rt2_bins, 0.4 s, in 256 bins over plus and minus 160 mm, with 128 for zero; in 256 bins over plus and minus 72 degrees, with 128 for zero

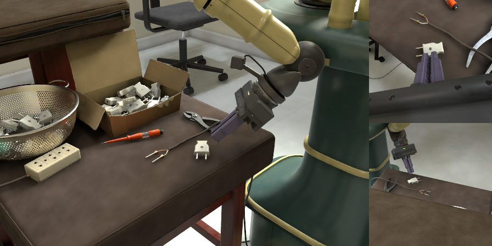R 57 370 47, 49 51 -70, 72 -69 -1, 4. Camera -411 885 464, 65 -58 -49, -68 -74 -2

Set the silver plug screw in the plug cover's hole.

0 141 143 123 128 128 128 255
